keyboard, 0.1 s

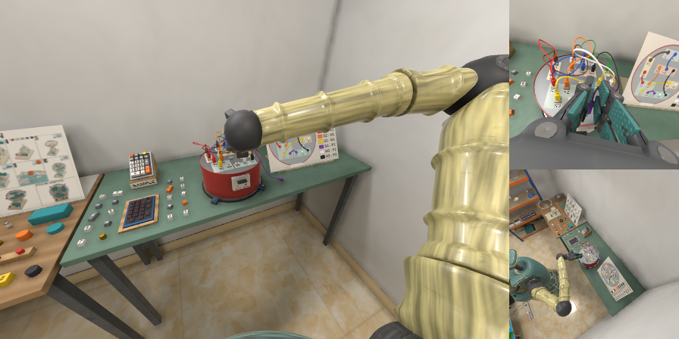R -55 258 533, -15 54 83, 98 -1 18, 10. Base. Head -18 34. Camera 490, 0 56 83, 100 0 0

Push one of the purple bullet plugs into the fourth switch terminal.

> a11 f7 w3 i2 q2 x2
